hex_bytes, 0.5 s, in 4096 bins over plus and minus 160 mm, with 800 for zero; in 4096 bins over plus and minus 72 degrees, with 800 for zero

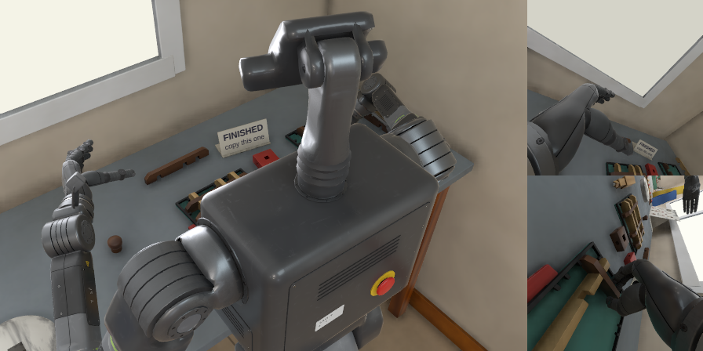R 189 1027 1201, -29 88 37, -75 3 -66, 19, tips 15 30 124, 23 65 125, 5 64 125, -10 40 66, -21 39 60. L -306 780 853, 53 22 82, 81 13 -57, 96, tips 15 12 123, 21 -106 124, 4 -106 125, -13 -107 122, -28 -104 102. Base. Camera 1057, 1 69 72, 100 -2 0

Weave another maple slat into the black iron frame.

79B7F373880580180DCFB800800800800800800800800800800800800800800800800800800800800800000800800800800800800800800800800800800800800800800800800
